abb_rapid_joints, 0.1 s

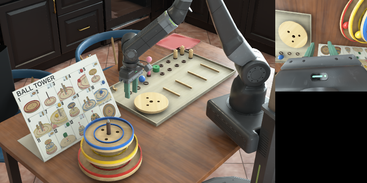R joints -67 40 90 3 49 -146, 298 424 163, -4 3 -100, -52 85 4, 45. Torso joints 478. Base. Camera -1066 1063 1152, 75 -37 -55, -44 -90 -1
MoveAbsJ [-67.1,40.0,90.1,3.5,49.3,-146.4], vmax, fine, tool0;
g_MoveTo 45.4;
Set_torso [478.4];
Set_base [0.0,0.0,0.0];

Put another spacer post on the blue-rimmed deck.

MoveAbsJ [-61.2,39.3,93.0,3.0,47.2,-146.0], vmax, fine, tool0;
